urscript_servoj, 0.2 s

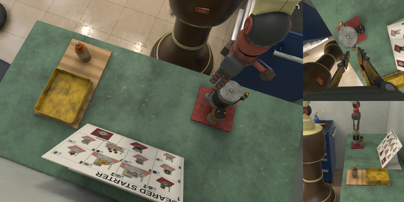R joints -10 14 33 96 -1 36 131, 555 94 1086, 0 -1 -100, 87 -50 1, 26. Torso joints 405. Base. Camera 871 -75 1741, -27 -5 -96, -23 97 1
servoj([-0.1808, 0.2473, 0.5797, 1.6781, -0.0197, 0.6306, 2.2904])
rq_move(205)
set_torso([0.405])
set_base([0.000, 0.000, 0.0000])

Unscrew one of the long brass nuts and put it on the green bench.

servoj([-0.2037, 0.2588, 0.5771, 1.6626, 0.0003, 0.6276, 2.3934])
set_base([0.000, 0.000, 0.0001])
